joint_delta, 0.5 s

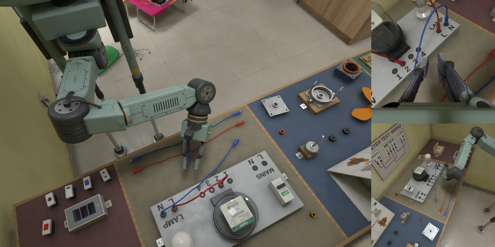R joints 13 107 -95 113 -109 105 138, 695 231 96, 58 -34 -74, -61 -78 -12, 21. Torso joints 618. Base. Camera 958 147 836, -49 13 -86, 33 94 -4

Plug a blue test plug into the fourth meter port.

R412471543337649443518502 B500500500
